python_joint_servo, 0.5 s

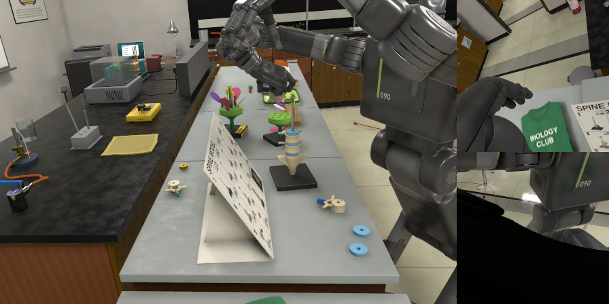R joints 111 52 -104 103 143 -115 -73, 279 -278 332, -31 -40 -86, -79 62 -1, 24, tips 16 20 107, 17 73 108, 7 45 63, -11 43 57, -22 42 51. L joints 109 6 -58 73 62 -111 57, 500 -4 522, 0 0 -100, -100 0 0, 96, tips 15 12 123, 21 -106 124, 4 -106 125, -13 -107 122, -28 -104 102. Torso joints 387. Base. Camera 868 685 638, -36 -84 -40, -90 42 -7
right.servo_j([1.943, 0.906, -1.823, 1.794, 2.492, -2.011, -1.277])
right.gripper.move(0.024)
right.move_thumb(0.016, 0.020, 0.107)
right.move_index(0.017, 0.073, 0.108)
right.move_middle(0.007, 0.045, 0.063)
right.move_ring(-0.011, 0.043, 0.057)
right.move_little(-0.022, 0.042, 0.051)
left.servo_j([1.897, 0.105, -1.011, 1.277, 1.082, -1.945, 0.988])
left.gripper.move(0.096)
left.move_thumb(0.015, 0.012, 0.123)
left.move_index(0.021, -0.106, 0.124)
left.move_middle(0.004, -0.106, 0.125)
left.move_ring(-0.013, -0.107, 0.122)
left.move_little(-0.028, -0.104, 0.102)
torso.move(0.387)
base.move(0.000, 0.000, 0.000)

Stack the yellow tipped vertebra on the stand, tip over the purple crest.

right.servo_j([1.970, 0.865, -1.830, 1.804, 2.521, -2.007, -1.285])
right.gripper.move(0.009)
right.move_thumb(0.017, 0.029, 0.104)
right.move_index(0.018, 0.065, 0.105)
right.move_middle(0.007, 0.045, 0.064)
right.move_ring(-0.010, 0.043, 0.057)
left.servo_j([1.898, 0.104, -1.011, 1.275, 1.082, -1.945, 0.988])
